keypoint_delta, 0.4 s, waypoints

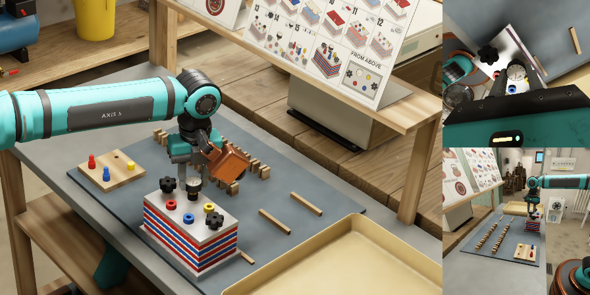R -12 981 1298, 0 100 0, 95 0 30, 38. Base. Camera 1146, 3 56 83, 100 -5 0

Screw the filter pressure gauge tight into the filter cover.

R499501501514500549484501449 B500500500
